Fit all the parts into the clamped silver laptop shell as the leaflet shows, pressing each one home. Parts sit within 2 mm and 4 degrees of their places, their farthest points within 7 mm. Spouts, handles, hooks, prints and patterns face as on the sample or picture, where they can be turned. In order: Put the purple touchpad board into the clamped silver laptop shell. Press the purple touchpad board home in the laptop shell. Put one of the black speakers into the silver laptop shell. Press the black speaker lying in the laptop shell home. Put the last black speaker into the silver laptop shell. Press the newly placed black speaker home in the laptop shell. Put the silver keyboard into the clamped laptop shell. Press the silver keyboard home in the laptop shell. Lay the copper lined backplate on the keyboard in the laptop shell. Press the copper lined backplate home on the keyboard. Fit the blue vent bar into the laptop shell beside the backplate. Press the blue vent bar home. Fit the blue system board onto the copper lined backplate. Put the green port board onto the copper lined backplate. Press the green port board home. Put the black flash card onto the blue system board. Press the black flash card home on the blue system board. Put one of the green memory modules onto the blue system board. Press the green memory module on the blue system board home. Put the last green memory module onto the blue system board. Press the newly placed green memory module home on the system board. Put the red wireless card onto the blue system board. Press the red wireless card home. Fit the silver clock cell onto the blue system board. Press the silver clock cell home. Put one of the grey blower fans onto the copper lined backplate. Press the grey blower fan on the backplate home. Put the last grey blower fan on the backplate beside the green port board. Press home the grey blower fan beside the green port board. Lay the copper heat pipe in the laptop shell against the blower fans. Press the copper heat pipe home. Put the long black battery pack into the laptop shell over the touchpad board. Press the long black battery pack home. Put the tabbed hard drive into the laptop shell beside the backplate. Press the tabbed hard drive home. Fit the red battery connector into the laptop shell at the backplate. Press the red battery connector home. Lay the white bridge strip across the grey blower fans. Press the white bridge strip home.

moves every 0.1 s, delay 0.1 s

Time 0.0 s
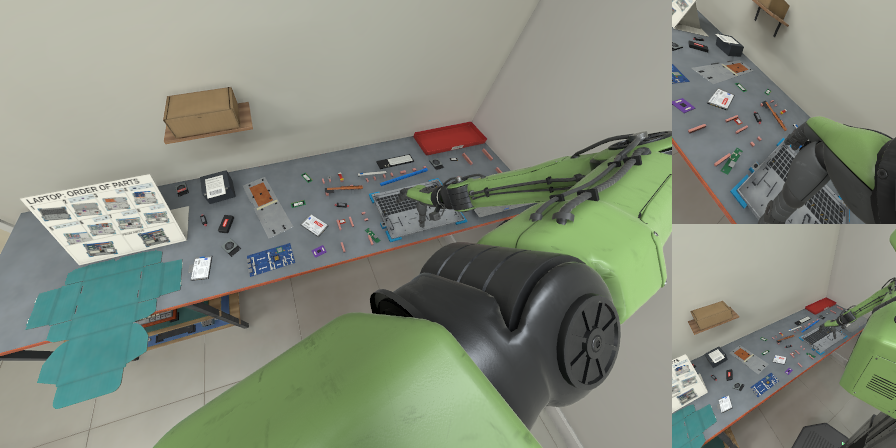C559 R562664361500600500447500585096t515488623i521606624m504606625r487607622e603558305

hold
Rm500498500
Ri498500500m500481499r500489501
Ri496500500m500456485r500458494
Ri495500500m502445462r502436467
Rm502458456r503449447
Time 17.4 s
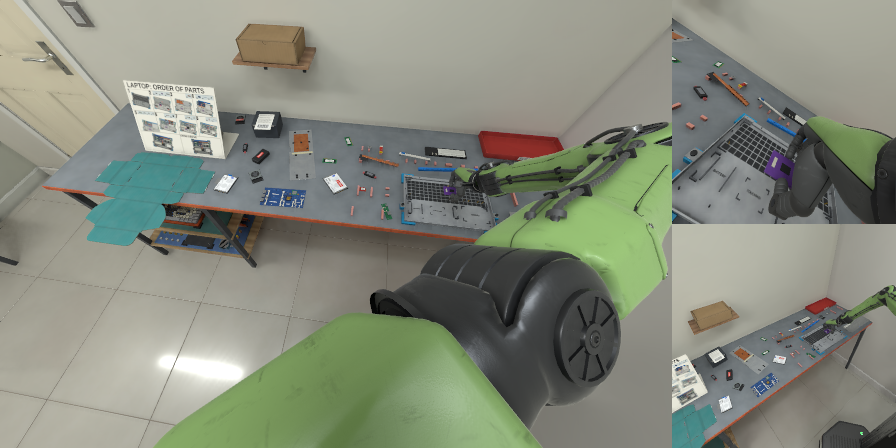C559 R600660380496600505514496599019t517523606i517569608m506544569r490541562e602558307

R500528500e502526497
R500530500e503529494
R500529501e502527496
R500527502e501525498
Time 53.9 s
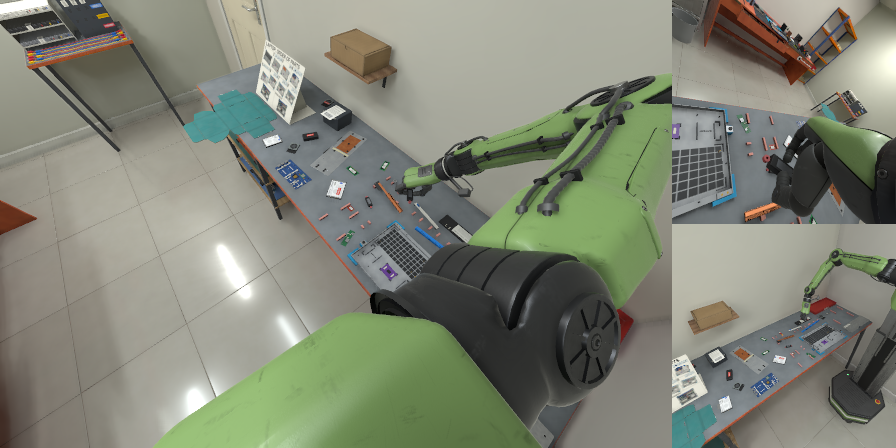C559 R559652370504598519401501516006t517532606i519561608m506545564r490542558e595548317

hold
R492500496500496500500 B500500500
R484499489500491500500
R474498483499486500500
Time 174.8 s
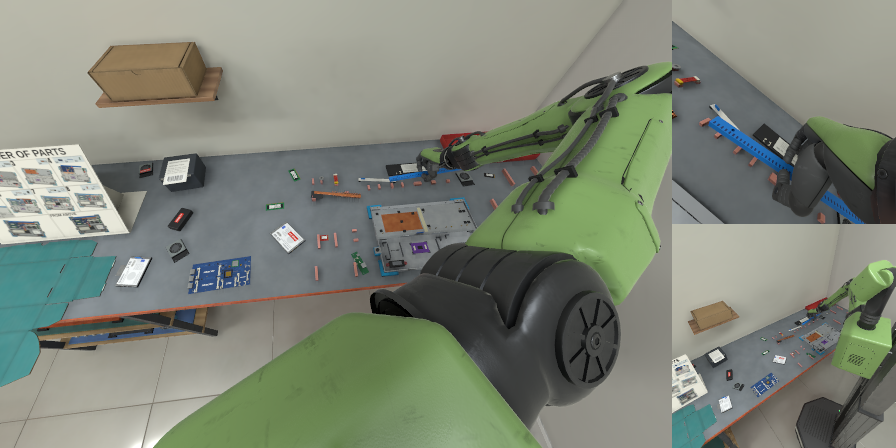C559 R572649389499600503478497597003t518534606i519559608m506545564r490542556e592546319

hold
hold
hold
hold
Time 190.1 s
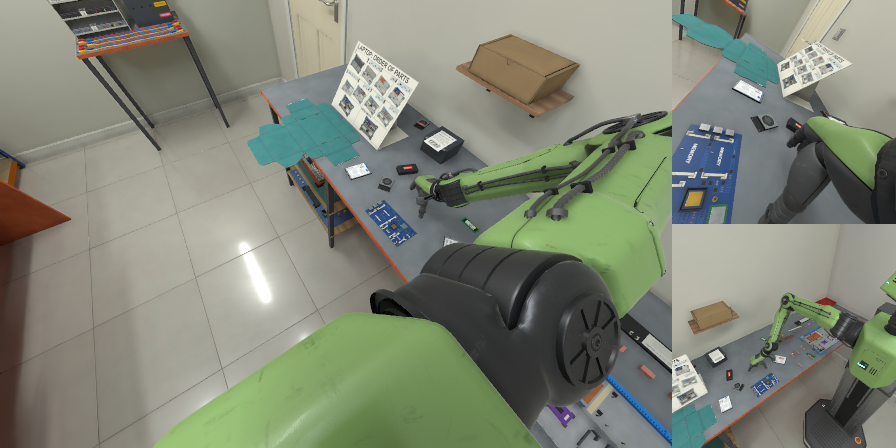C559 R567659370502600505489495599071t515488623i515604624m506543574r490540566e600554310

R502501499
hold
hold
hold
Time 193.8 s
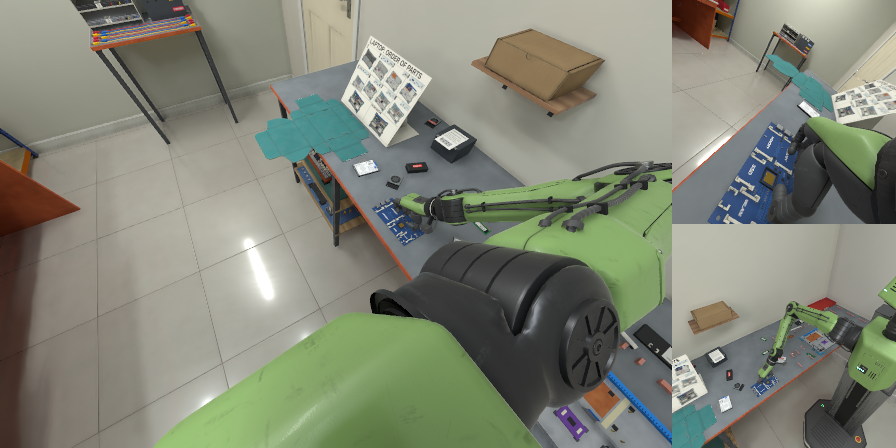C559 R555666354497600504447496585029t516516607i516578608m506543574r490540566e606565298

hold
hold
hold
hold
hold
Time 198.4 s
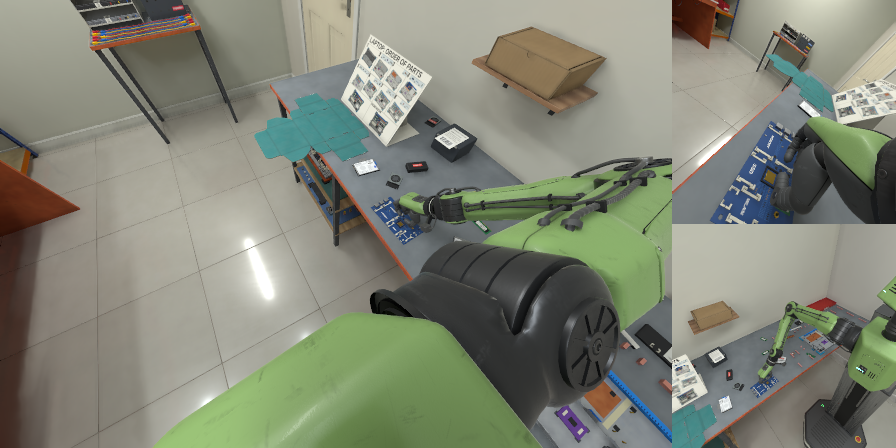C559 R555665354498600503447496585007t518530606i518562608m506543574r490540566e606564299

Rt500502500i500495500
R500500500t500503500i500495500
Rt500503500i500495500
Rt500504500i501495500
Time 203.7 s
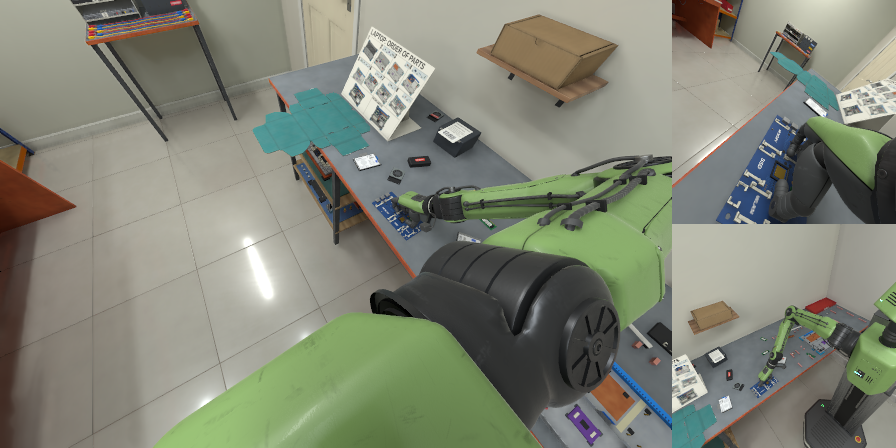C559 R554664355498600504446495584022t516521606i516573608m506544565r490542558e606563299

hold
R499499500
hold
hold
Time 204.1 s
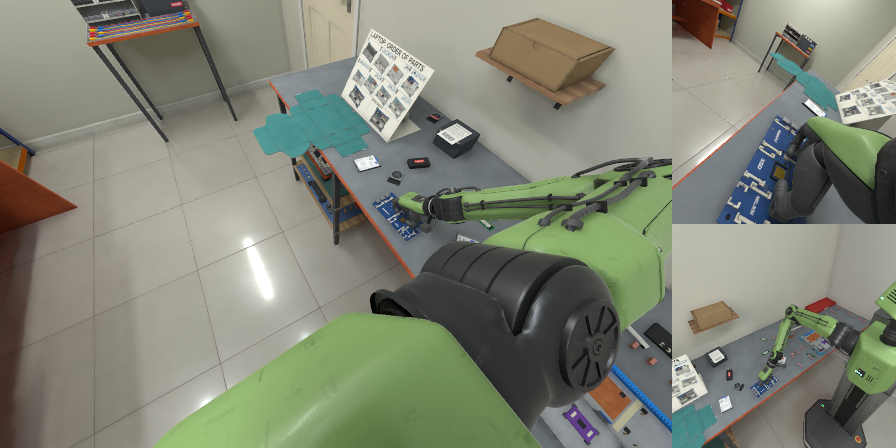C559 R554665355498600504446495584022t516521607i516573608m506545564r490542557e606564299

hold
R499496500
R499488500e499487502
R500480500e499479503
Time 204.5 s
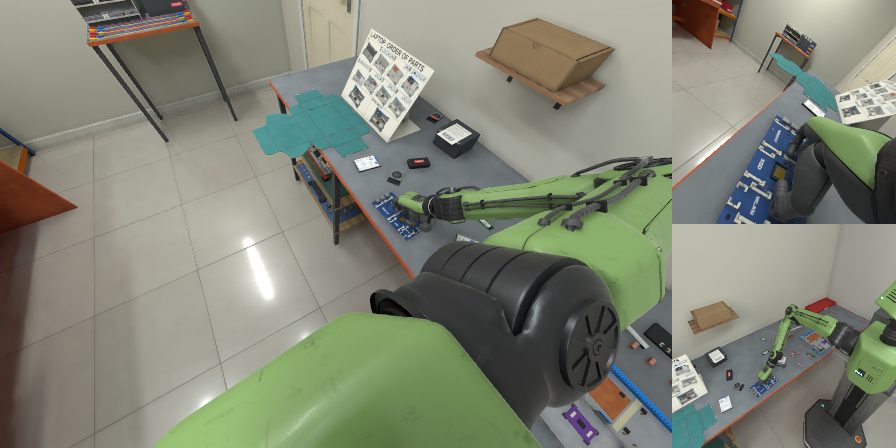C559 R554664355498600504446495584022t516521607i516573608m506545564r490542557e606563300

R500474499e499473504
R500473499e499473503
R500475499e500476500
R501481499e501483497
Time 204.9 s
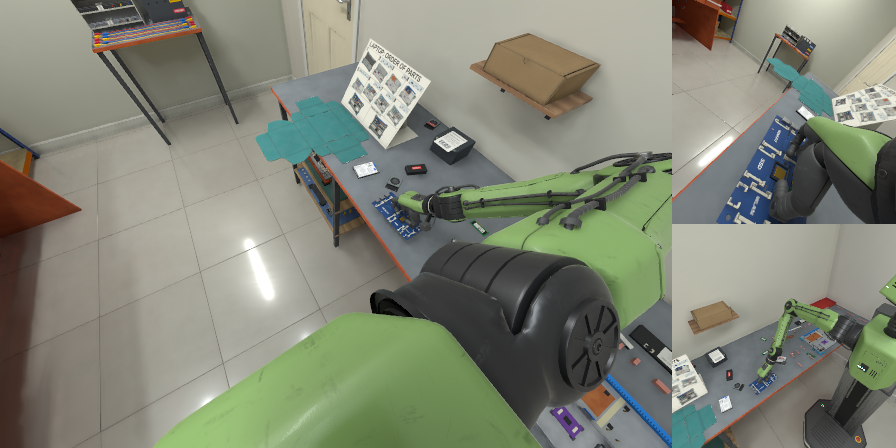C559 R554664355498600504446496584022t516521607i516573608m506545564r490542557e605563300

hold
hold
hold
hold
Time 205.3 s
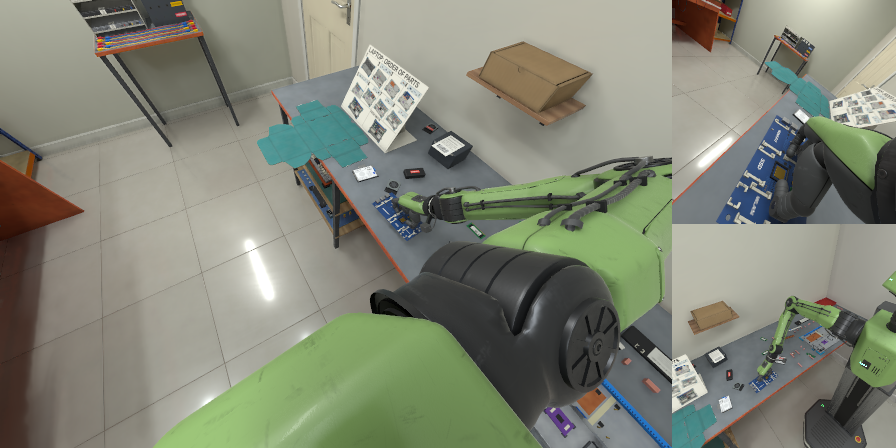C559 R554665355498600504446495584022t516521607i516573608m506545564r490542557e606564299

hold
B499500500
B490500498
B475500494
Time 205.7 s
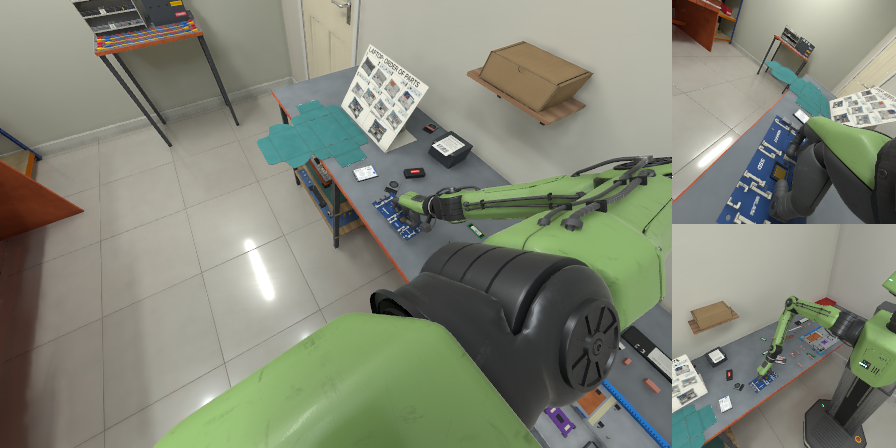C559 R554665355498600504446496584022t516521607i516573608m506545564r490542557e606564299

B461500490
B454501489
B458500490
B470500494
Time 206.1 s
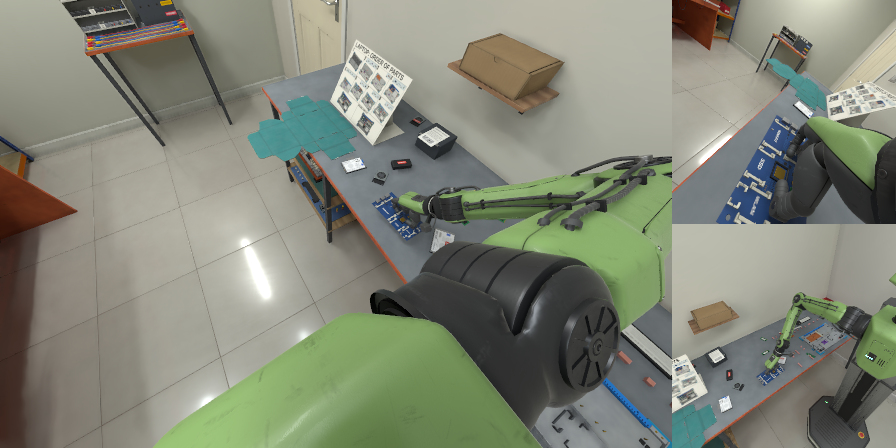C559 R554664355497600504446495584022t516521607i516573608m506545564r490542557e605564301

B486500496
B490500490
B481500479
B466501465
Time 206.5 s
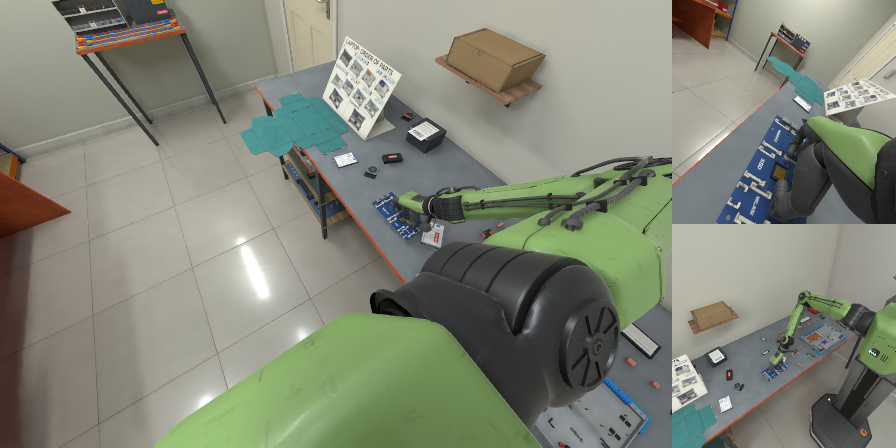C559 R555665354498600503446496584022t516521607i516573608m506545564r490542557e607563297

B453502453
R504498494 B443503444
B436504438
B433504435
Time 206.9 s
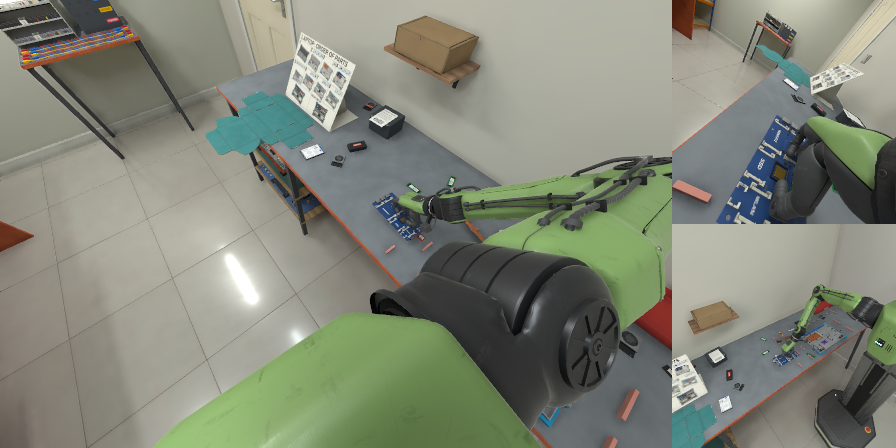C559 R554665355498600504446495584022t516521607i516573608m506545564r490542557e605564299

B433504435
B436504439
B442503443
B451502452
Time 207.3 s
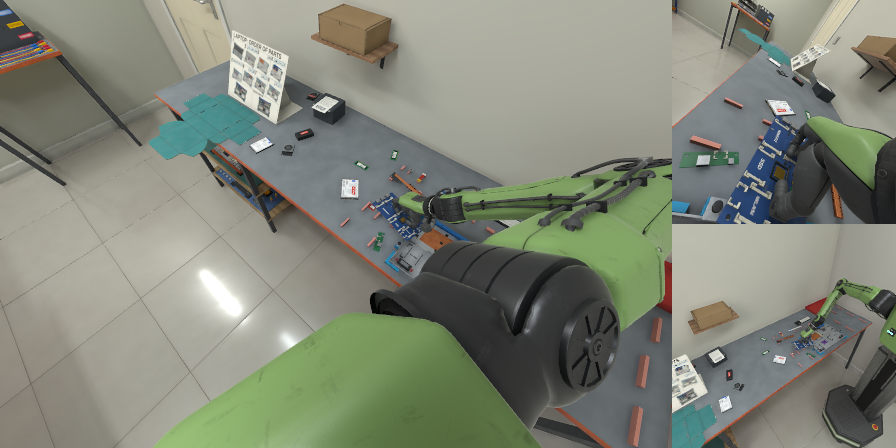C559 R554665355497600504446495584022t516521607i516573608m506545564r490542557e605564300

Rt502509497m500501499r500501499 B462502463
R497500502 B474501475
B488501489
R497499502
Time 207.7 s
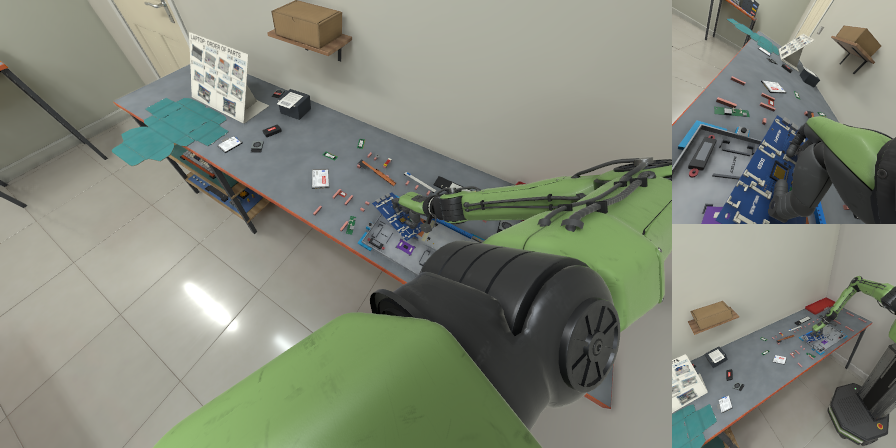C559 R554664355497600504446495584023t516521606i516573608m506546563r490543556e605564301

hold
hold
hold
hold
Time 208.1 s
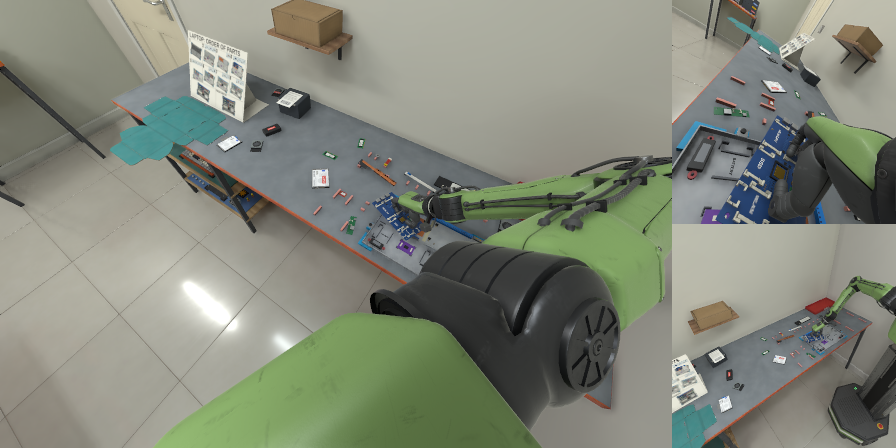C559 R554664355498600504446496584023t516521606i516573608m506546563r490543556e606564299

R503499501500497500500 B500500500
R505500504500493499500
R509501506500489499500
R512501505500487500500
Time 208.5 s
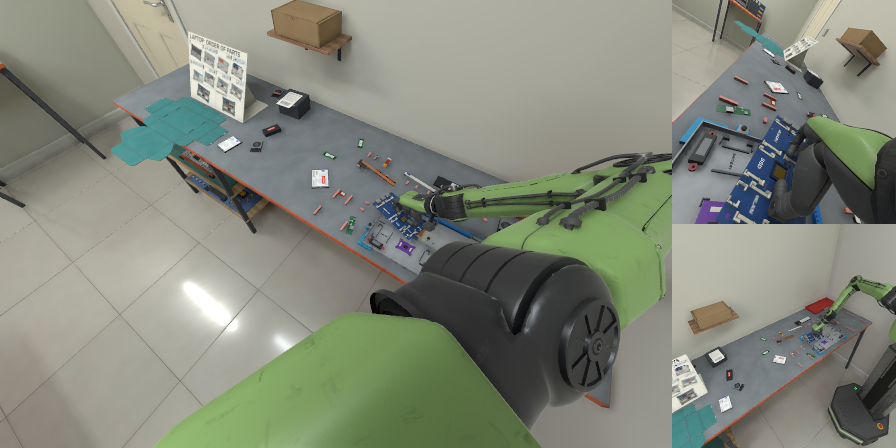C559 R556665356498600504439496579023t516521606i516573608m506546563r490543556e605562301

R516501505500487500500
R517501504501487500500
R519501503501488500500
R521500502500489500500
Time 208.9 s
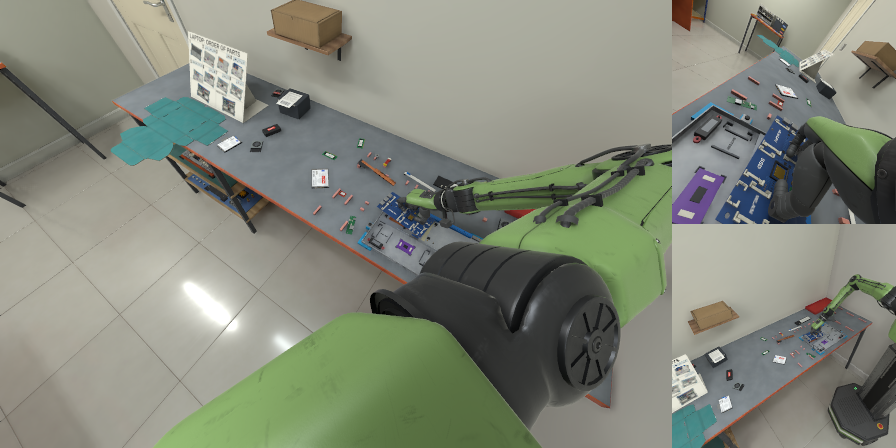C559 R563665358497600504425495566023t516521606i516573608m506546563r490543556e605561302

R519499501500491500500
R515499500500494500500
R508500499500497500500
hold
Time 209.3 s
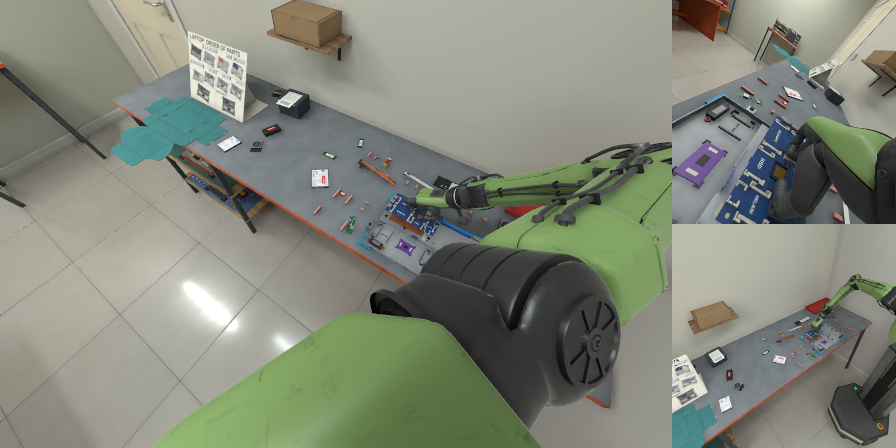C559 R569665358497600504419495559023t516521606i516573608m506546563r490543556e604560303

R500499500
hold
hold
R500500500
R499505500e500506499
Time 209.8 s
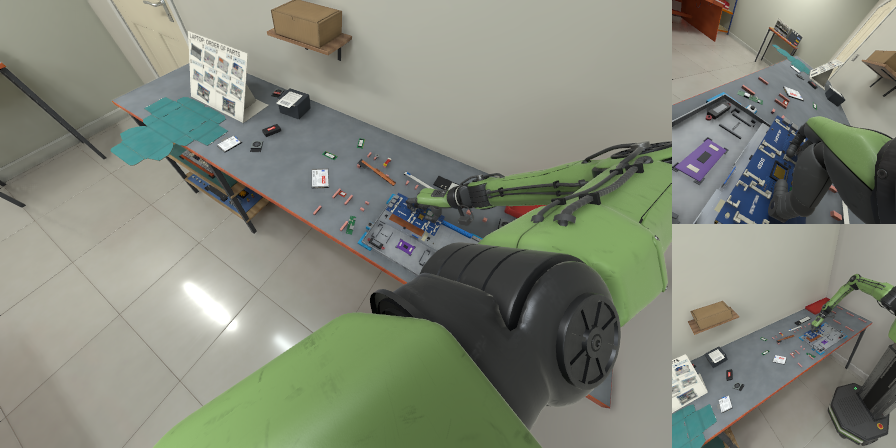C559 R569665358497600503419495559023t516521606i516573608m506546563r490543556e604560303

R499513500e500514499
R499519500e500521499
R500520501e500521499
R500515500e500517500
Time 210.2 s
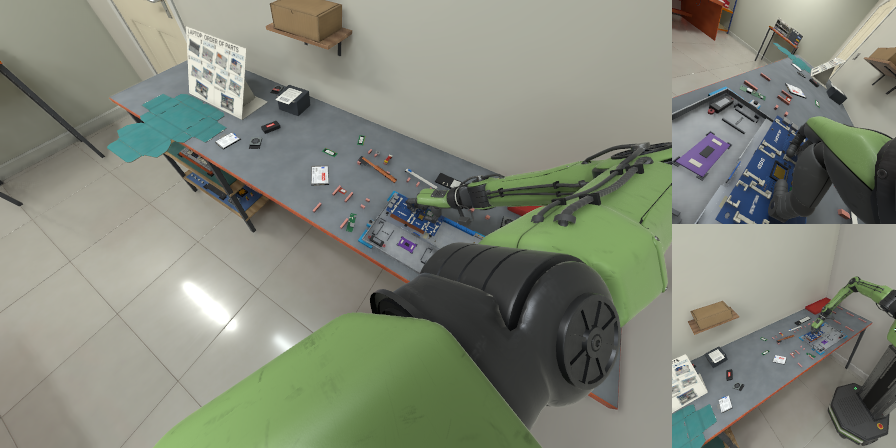C559 R569665358497600504419495559023t516521606i516573608m506546563r490543556e605560302

R500507500e500509499
hold
hold
R498499500501499500500
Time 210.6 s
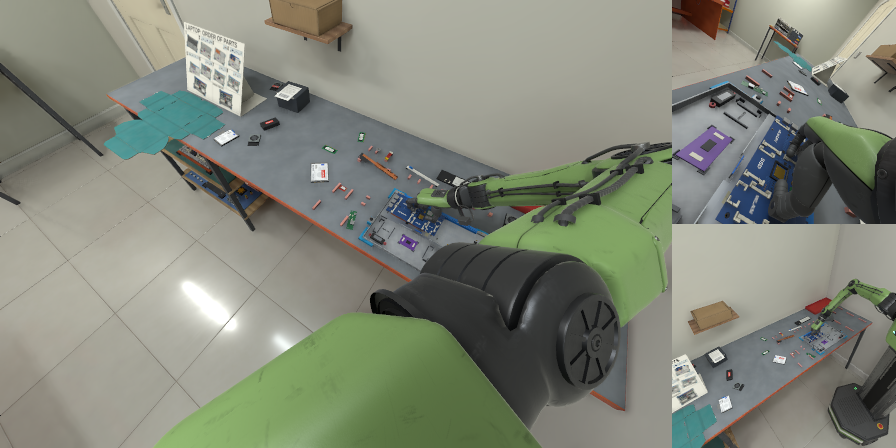C559 R569665358497600504419495559023t516521606i516573608m506546563r490543556e605560303

R497499501502498500500
hold
R499499500501499500500
hold
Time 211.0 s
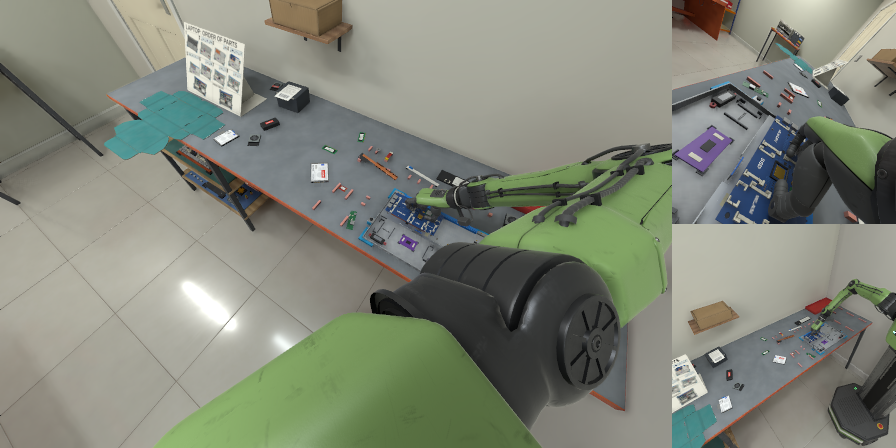C559 R569665358497600505418494557023t516521606i516573608m506546563r490543556e605561302

hold
R500500500
R500504500e499504501
R499509500e499509501
R499511500e499511502
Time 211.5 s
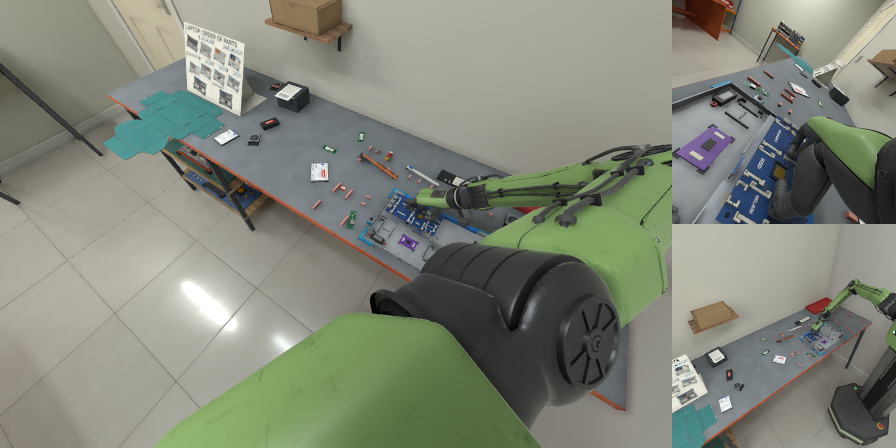C559 R569665358497600506418494557023t516521606i516573608m506546563r490543556e605561302

R500507501e500508501
R500502500
hold
hold
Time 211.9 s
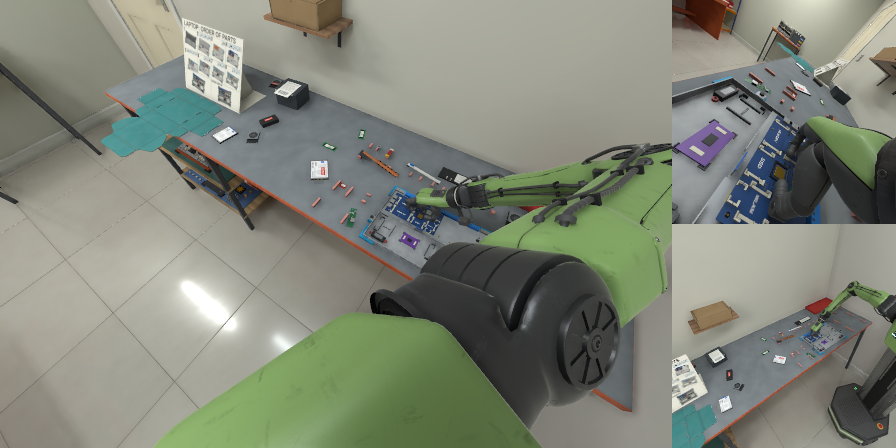C559 R569665358497600506418494557023t516521606i516573608m506546563r490543556e605561302

R500500500
Rt501508498i502492497
Rt500503500i500497499
Rt500499500i500501500
Rt500498500i500502500
Rt498496500i499504500
Rt499495501i499505500
Rt498495502m500499504r500498504
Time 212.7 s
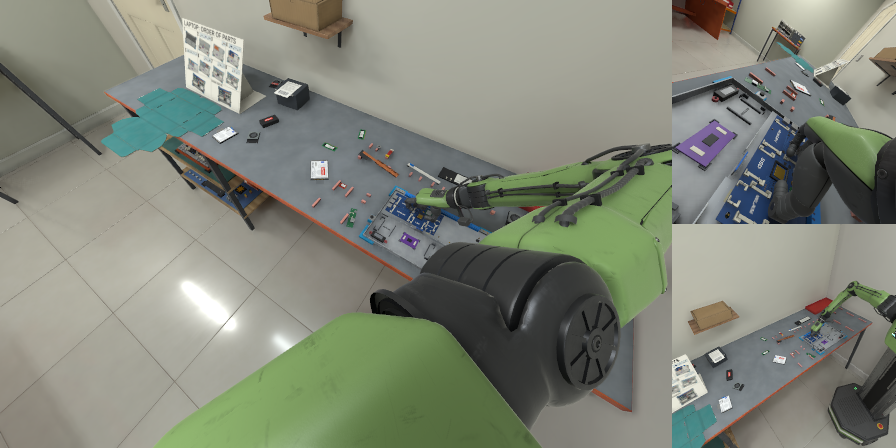C559 R569665358497600506418494557027t515519606i516576609m506546563r490543556e605561302

Rt501496501m500498507r500497506
Rt501496501i500500499m500498507r500497507
Rt501496501m500499507r500499506
Rr500500504
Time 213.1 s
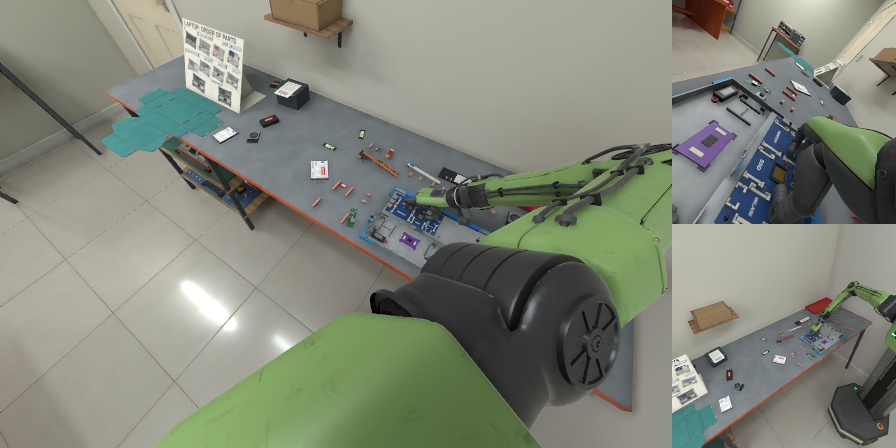C559 R569665359497600506418494557030t515516607i516578608m506543570r490540562e605561303

hold
Rm500500501r500500501
Rt501496500m500500501r500500501
R501504499e500503500
R501508499e500507499
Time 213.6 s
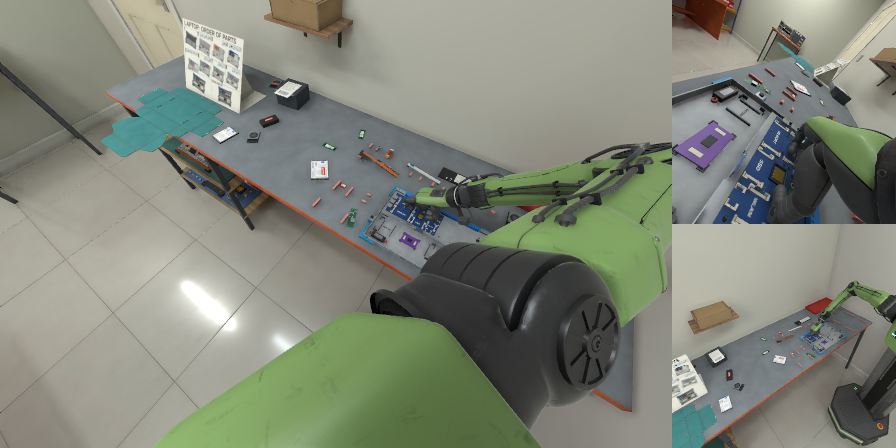C559 R568664359497600506418494557030t515515608i516578608m506543574r490540566e605561303

R501510498e501509499
R502510498e501508497
Rt502497501
Rt503497501
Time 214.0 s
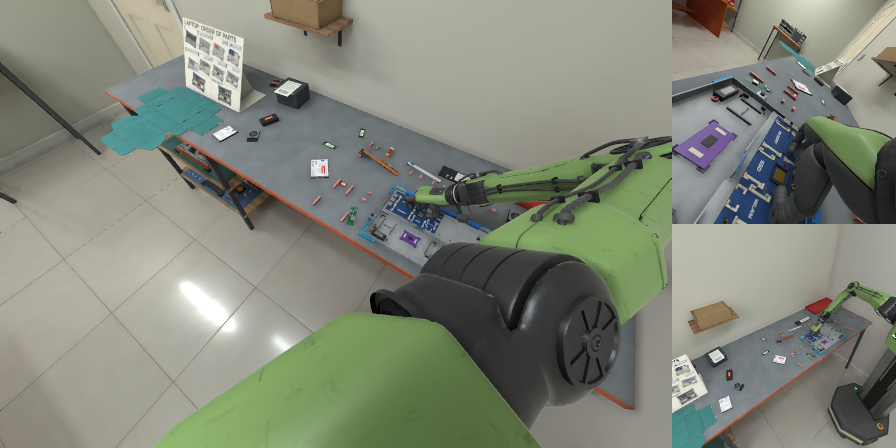C559 R568663361499600506418496557031t514515607i516578608m506543574r490540566e605559306

R503509498500500502500
hold
R503508497t503497502
R503503497e505504489
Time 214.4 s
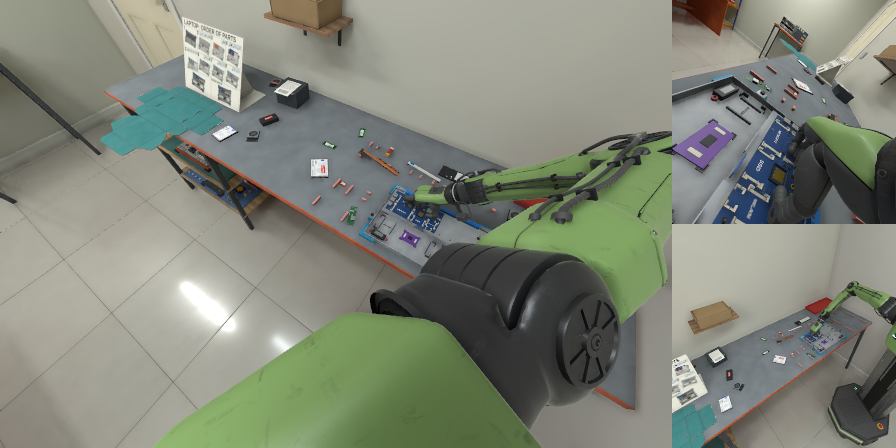C559 R568663361500600505418497557031t515514607i516578608m506543574r490540566e604558307

R503495497t503498502e505496489
R503485497e505488490
R502475497e503480495
R500471497t498502499e501477498
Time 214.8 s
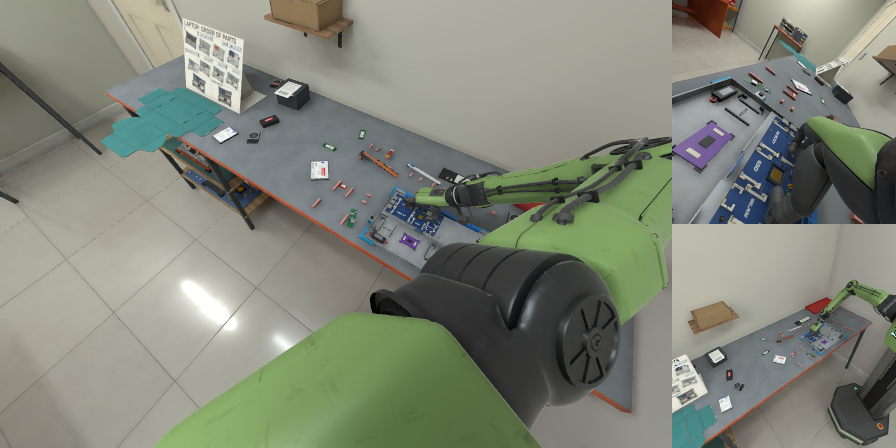C559 R568665358498600505418496557033t518513609i516578608m506543574r490540566e604559302

R499476498e501479497
R500486499t498502498e501486497
hold
R500500500
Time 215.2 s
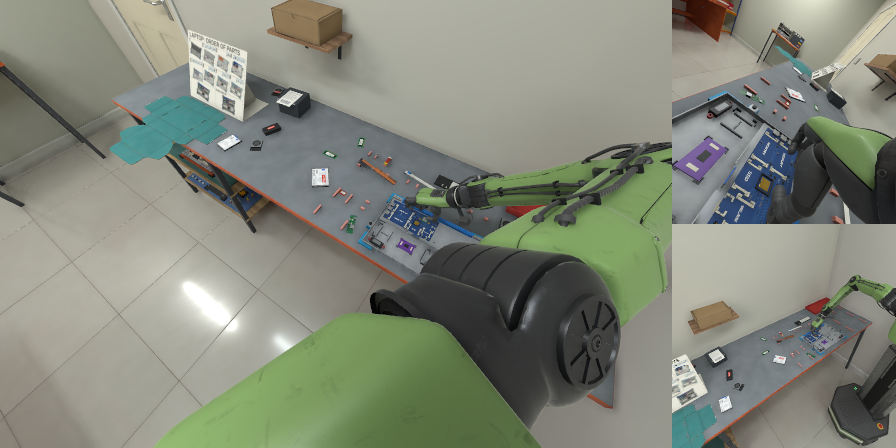C559 R569665358497600505418495557031t516515607i516578608m506543574r490540566e605561302

hold
hold
hold
B503500505
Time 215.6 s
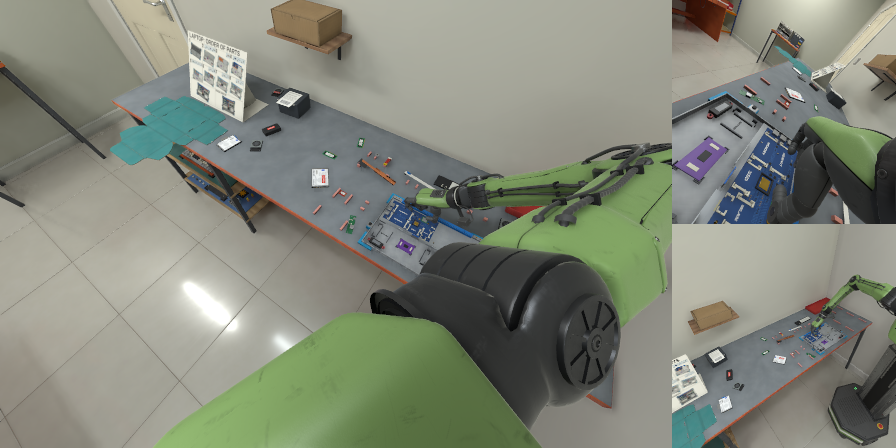C559 R569665358497600505418495557031t516515607i516578608m506543574r490540566e605561303

B511500519
B521501538
R497501503 B529501553
R495501504 B532502558
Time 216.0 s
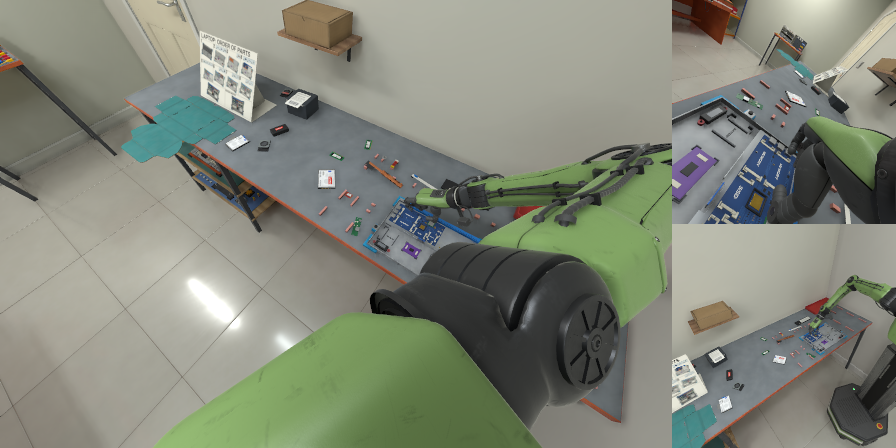C559 R568665359497600506418494557031t516515607i516578608m506543574r490540566e601561307

B530501552
B522501539
R502499496 B511500518
R503499496
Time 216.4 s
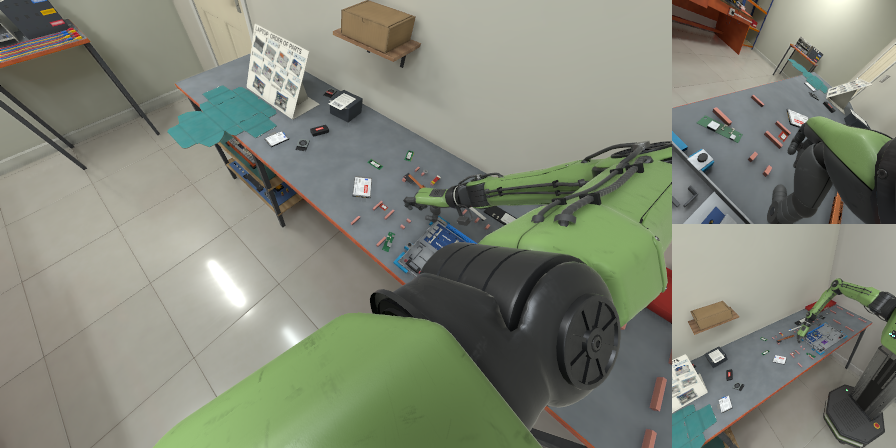C559 R569665358497600505418495557031t516515607i516578608m506543574r490540566e605560302

R504499497
hold
hold
R498500501
